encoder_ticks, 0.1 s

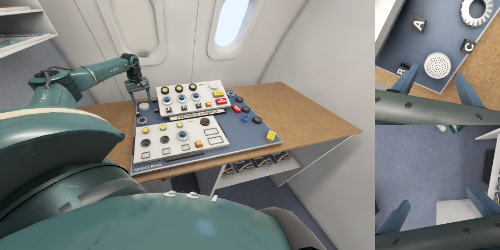R joints 100 108 -77 129 -78 109 -125, 243 -440 201, 1 0 -100, 54 84 0, 110. L joints 75 76 -77 64 -92 86 -128, 434 604 70, 1 -1 -100, -90 44 -1, 70. Torso joints 362. Base. Head 36 45. Camera 95 47 472, 58 41 -71, 58 -81 0
3186,3279,1167,3516,1155,3283,627,110,2896,2909,1173,2779,999,3031,592,70,362,0,0,2048,2453,2560

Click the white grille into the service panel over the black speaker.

3186,3279,1167,3516,1155,3283,627,110,2865,2905,1166,2775,1008,2993,591,70,362,0,0,2048,2453,2559
